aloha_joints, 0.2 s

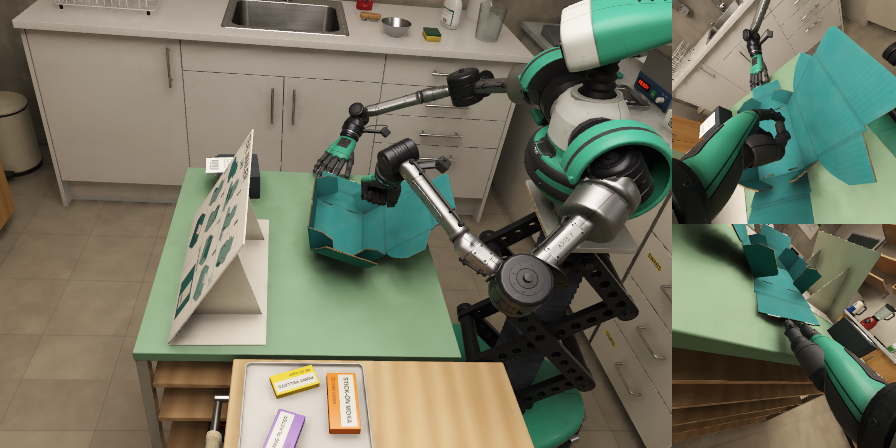R joints 62 49 -76 49 141 -60 -98, 560 -309 764, 9 26 -96, 36 89 27, 29, tips 55 104 74, 27 143 97, 4 153 102, -18 145 97, -40 123 85. L joints 56 43 -45 108 82 -85 -28, 454 103 949, -3 10 -99, -18 98 10, 0, tips 33 -78 94, 29 -110 121, 5 -41 64, -10 -37 59, -22 -37 54. Torso joints 256. Base. Camera 572 1133 1683, -1 -80 -60, -99 -5 9
[0.982, 0.745, -0.781, 1.882, 1.424, -1.478, -0.494, 0.00, 0.033, -0.078, 0.094, 0.029, -0.110, 0.121, 0.005, -0.041, 0.064, -0.010, -0.037, 0.059, -0.022, -0.037, 0.054, 1.080, 0.862, -1.330, 0.863, 2.460, -1.046, -1.715, 0.30, 0.055, 0.104, 0.074, 0.027, 0.143, 0.097, 0.004, 0.153, 0.102, -0.018, 0.145, 0.097, -0.040, 0.123, 0.085, 0.256, 0.000, 0.000, 0.000]

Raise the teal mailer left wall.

[1.019, 0.635, -0.827, 1.675, 1.369, -1.442, -0.603, 0.00, 0.033, -0.078, 0.094, 0.029, -0.110, 0.121, 0.005, -0.041, 0.064, -0.010, -0.038, 0.060, -0.022, -0.037, 0.054, 1.080, 0.860, -1.329, 0.859, 2.461, -1.048, -1.717, 0.30, 0.055, 0.104, 0.074, 0.027, 0.143, 0.097, 0.004, 0.153, 0.102, -0.018, 0.145, 0.097, -0.040, 0.122, 0.085, 0.255, 0.000, 0.000, 0.000]
